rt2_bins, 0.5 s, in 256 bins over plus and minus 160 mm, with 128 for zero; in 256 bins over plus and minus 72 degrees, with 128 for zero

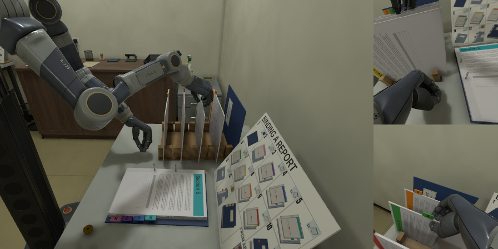R 642 -66 223, 17 39 -90, 96 -27 7, 9, tips 15 35 124, 21 59 125, 4 58 125, -13 59 122, -27 60 110. L 381 -105 50, -7 -39 -92, -99 -6 10, 0, tips 15 -42 124, 22 -51 126, 4 -49 125, -12 -51 122, -28 -53 109. Base. Camera 339 -854 561, 26 84 -48, 96 -29 1

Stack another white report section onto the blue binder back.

0 126 129 120 128 128 128 255 129 141 123 128 122 125 129 125 126 128 128 128 128 128 128 128 128 128 128 128 128 254 128 128 128 128 128 128 128 128 128 128 128 128 128 128 128 128 128 128
